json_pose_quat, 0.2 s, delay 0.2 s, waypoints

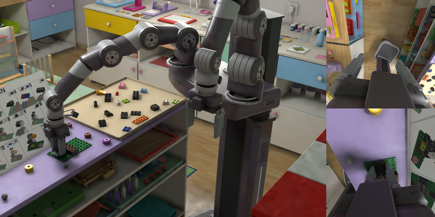R 589 -271 790, -1 -1 -100, 37 -93 1, 30. L 301 281 1075, 0 0 -100, 30 -95 0, 94. Base. Camera 1082 1265 1777, -48 -75 -45, -85 53 1
{"right": {"position": [0.589, -0.271, 0.790], "rotation": [0.006, 0.982, 0.188, -0.006], "gripper": 0.030}, "left": {"position": [0.301, 0.281, 1.075], "rotation": [0.001, -0.988, -0.152, 0.001], "gripper": 0.094}, "base": [0.000, 0.000, 0.000]}

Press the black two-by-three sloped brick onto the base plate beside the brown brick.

{"right": {"position": [0.588, -0.272, 0.790], "rotation": [0.000, 0.982, 0.187, -0.007], "gripper": 0.019}, "left": {"position": [0.302, 0.281, 1.075], "rotation": [0.002, -0.989, -0.150, 0.001]}, "base": [0.000, 0.000, 0.001]}
